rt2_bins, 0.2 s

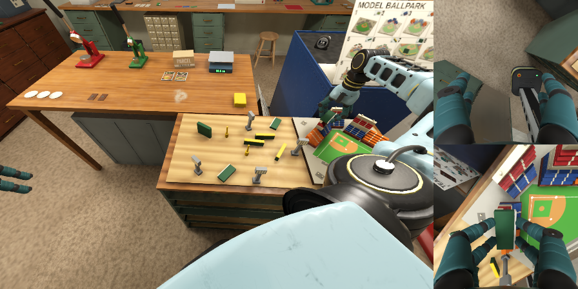R 293 -706 120, 0 0 -100, -99 -16 0, 29, tips 18 -23 130, 19 22 130, -19 22 130, -19 -23 130. L 466 307 248, 0 0 -100, 0 -100 0, 112, tips 19 66 131, 19 -66 131, -19 -66 131, -19 66 131. Base. Head -32 53. Camera 115 -40 580, 51 -32 -80, -53 -85 0

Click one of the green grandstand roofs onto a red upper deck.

0 128 128 126 128 128 128 225 128 138 124 128 115 120 128 115 119 128 141 120 128 128 128 128 128 128 0 128 128 128 128 128 128 128 128 128 128 128 128 128 128 128 128 128
